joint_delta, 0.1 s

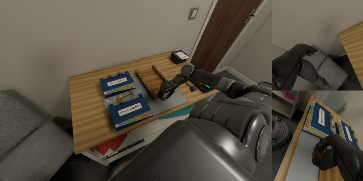R joints -37 67 23 95 108 -64 -79, 274 -465 70, -1 2 -100, 48 88 1, 18, tips 15 30 124, 23 64 125, 6 63 125, -10 40 59, -21 39 53. L joints 86 34 -50 97 58 -106 47, 523 173 441, 0 0 -100, -100 0 0, 96, tips 15 12 123, 21 -106 124, 4 -106 125, -13 -107 122, -28 -104 102. Torso joints 375. Base. Head -38 50. Camera 51 -49 663, 50 -40 -77, -62 -79 0

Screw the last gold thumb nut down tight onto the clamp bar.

R617536382446552436414485t502521493i498487496m500490496r500501499l500500499 L501500500500500500500500 B500500500
